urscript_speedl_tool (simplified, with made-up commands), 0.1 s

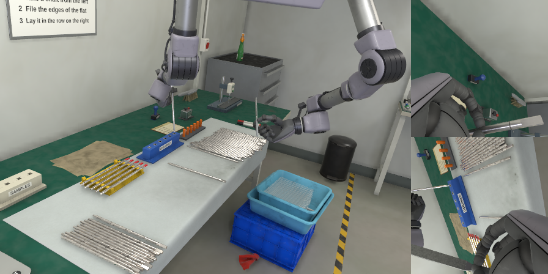R 226 388 1156, -95 -28 -14, -32 86 40, 0, tips 15 35 109, 21 54 110, 5 45 62, -12 43 56, -28 40 51. L -102 405 1501, 59 2 81, 66 -59 -46, 0, tips 15 -37 108, 21 -54 110, 5 -45 63, -12 -43 56, -28 -40 51. Base. Camera 646, 4 38 93, 99 -11 0

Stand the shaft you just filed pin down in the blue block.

right: speedl(in_tool([0.000, 0.000, 0.000, 0.00, 0.00, 0.00]), a=5)
right: rq_move(254)
right: set_thumb([0.000, 0.000, 0.000])
right: set_index([0.000, 0.000, 0.000])
right: set_middle([0.000, 0.000, 0.000])
right: set_ring([0.000, 0.000, 0.000])
right: set_little([0.000, 0.000, 0.000])
left: speedl(in_tool([-0.011, -0.018, -0.006, 0.00, 0.00, 0.00]), a=5)
left: rq_move(255)
left: set_thumb([0.000, 0.000, 0.000])
left: set_index([0.000, 0.000, 0.000])
left: set_middle([0.000, 0.000, 0.000])
left: set_ring([0.000, 0.000, 0.000])
left: set_little([0.000, 0.000, 0.000])
set_base([0.000, 0.000, 0.00])
